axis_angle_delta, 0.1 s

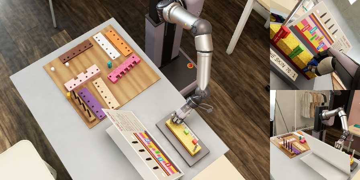R 534 -433 83, 2 -26 -97, 1 -97 26, 14, tips 13 27 104, 18 53 105, 4 53 105, -10 48 102. Base. Camera 882 -912 1576, -37 24 -90, 58 81 -2

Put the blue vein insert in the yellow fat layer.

position: 0.0 0.1 -0.1; rotation: -0.36 -0.13 -0.92 0.1; gripper: 1.5; thumb: 0.0 -0.2 0.0; index: 0.0 0.1 0.0; middle: 0.0 0.2 0.0; ring: 0.0 0.2 0.0
base: 0.0 0.0 0.0
